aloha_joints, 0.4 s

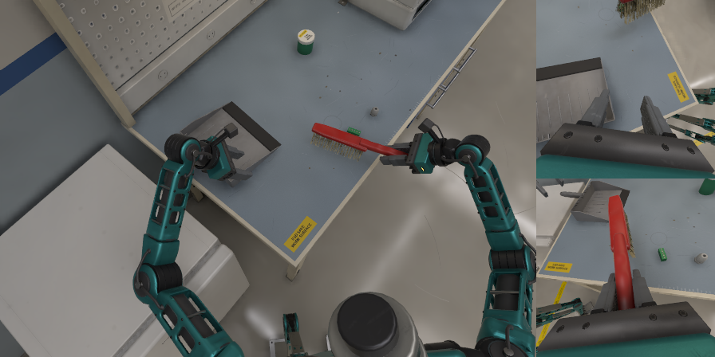R joints 52 40 -28 91 -97 80 -30, 564 -181 137, 36 65 -67, 87 -49 0, 26. L joints 69 41 -43 76 -88 93 -45, 564 218 153, 16 -56 -81, -96 -27 0, 56. Torso joints 178. Camera 159 175 973, 40 -3 -92, -9 -100 -1
[1.211, 0.724, -0.742, 1.326, -1.535, 1.621, -0.794, 0.59, 0.914, 0.697, -0.496, 1.586, -1.695, 1.396, -0.517, 0.28, 0.178]

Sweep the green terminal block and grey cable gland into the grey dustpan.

[1.130, 0.836, -0.696, 1.209, -1.540, 1.517, -0.867, 0.59, 0.897, 0.757, -0.475, 1.540, -1.815, 1.294, -0.376, 0.00, 0.178]
